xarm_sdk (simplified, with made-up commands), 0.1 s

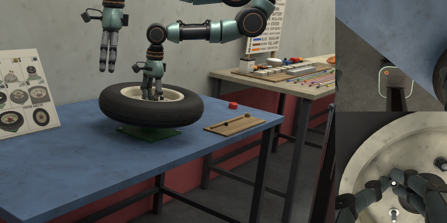R 519 -211 138, 0 0 -100, 58 -82 0, 0, tips 0 -9 146, 12 6 146, -12 9 146. L 637 91 315, 0 0 -100, 0 -100 0, 126, tips 0 75 145, 12 -74 147, -12 -74 147. Base. Camera 507 1303 528, -3 -96 -27, -100 1 9
right.set_servo_cartesian([519.0, -211.4, 138.2, -179.9, 0.2, 35.1])
right.set_gripper_position(0)
right.move_thumb(0.0, -9.5, 145.5)
right.move_index(11.5, 6.4, 146.5)
right.move_middle(-11.5, 8.7, 145.8)
left.set_servo_cartesian([637.2, 90.9, 314.6, -180.0, 0.1, 0.1])
left.set_gripper_position(850)
left.move_thumb(0.0, 75.1, 145.4)
left.move_index(11.5, -74.1, 146.5)
left.move_middle(-11.5, -74.1, 146.5)
base.move(0.0, 0.0, 0.0)

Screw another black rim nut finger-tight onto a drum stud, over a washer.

right.set_servo_cartesian([521.1, -211.6, 137.1, -179.8, 0.2, 5.4])
right.set_gripper_position(1)
right.move_thumb(0.0, 1.3, 140.5)
right.move_index(11.5, -1.7, 143.1)
right.move_middle(-11.5, 0.8, 142.5)
left.set_servo_cartesian([637.6, 90.6, 314.3, -180.0, 0.2, 0.1])
base.move(0.0, 0.1, 0.0)
